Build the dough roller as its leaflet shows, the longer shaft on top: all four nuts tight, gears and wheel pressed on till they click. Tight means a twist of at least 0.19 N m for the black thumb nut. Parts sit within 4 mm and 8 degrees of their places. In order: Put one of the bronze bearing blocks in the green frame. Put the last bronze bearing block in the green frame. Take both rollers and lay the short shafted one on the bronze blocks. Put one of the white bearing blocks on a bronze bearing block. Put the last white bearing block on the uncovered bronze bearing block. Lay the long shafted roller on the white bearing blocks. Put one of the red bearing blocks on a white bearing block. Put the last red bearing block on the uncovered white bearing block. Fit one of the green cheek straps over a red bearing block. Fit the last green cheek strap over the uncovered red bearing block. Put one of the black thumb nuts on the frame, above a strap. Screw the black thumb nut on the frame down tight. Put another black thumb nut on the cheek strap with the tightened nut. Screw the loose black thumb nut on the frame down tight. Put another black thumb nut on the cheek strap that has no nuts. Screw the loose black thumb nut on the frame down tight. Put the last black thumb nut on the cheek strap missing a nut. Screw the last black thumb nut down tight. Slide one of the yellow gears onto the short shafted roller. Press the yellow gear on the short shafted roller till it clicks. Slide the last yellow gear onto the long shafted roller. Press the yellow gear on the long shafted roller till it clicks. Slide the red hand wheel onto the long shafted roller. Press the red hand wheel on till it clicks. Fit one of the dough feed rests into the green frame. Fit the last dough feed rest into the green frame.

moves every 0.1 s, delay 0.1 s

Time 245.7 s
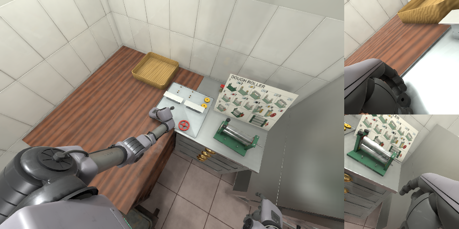C563 R591682221500600500568500573062t515494624i525599625m505544574r489540566l473537559e516655152 L470731357500600500577500436033t515477624i523430625m505429625r489460566l473462559e455649275 E543563

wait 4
Lt500497500i500503500m500503500
Lt500496500i500505500m500504500
Lm500504500
Lt500496500i500505500m500504500
Li500505500m500504500
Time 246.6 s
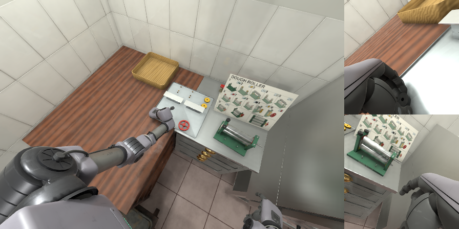C563 R591682221500600500568500573062t515494624i525599625m505544574r489540566l473537559e516655152 L470731357500600500577500436025t515473624i522434625m505433625r489460566l473462559e455649275 E543563

Lt500497500i500505500m500504500
Lt500501500i500500499m500504500
Lm500504500
L500501500t500495499i500504499m500501499
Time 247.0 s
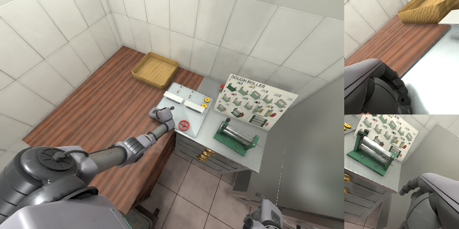C563 R591682221500600500568500573062t515494624i525599625m505544574r489540566l473537559e516654152 L470731357500600500577500436022t515473624i522437625m505437625r489460566l473462559e455649275 E543563

Lt501484496i499509499m500505498r500500498l500500498
Lt501482495i499510498m500505497r500500497
Lt502481494i499510497m500507497l500500497
Lt502480494i499511496m500508497r500500497
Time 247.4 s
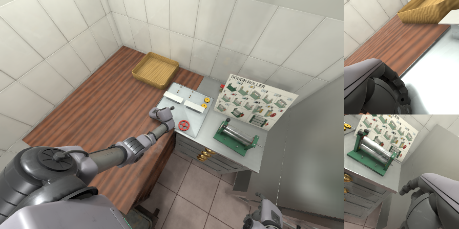C563 R591682221500600500568500573062t515494624i525599625m505544574r489540566l473537559e516654152 L470731357500600500577500436018t514471624i522438626m505438625r489460564l473462557e455648275 E543563

Lr500500497l500500498
Lt503481494l500500498
Lr500500497l500500498
L501497499
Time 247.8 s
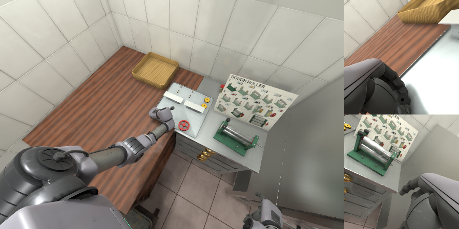C563 R591682221500600500568500573062t515494624i525599625m505544574r489540566l473537559e516655152 L470731357500600500577500436018t514471624i522438625m505438625r489460561l473462555e455648275 E543563

L502492499m500507497r500499497l500499498
L507482500500497500500
L514470501500493500500
L524458501500490500500t503480494i499512496r500499498l500499498
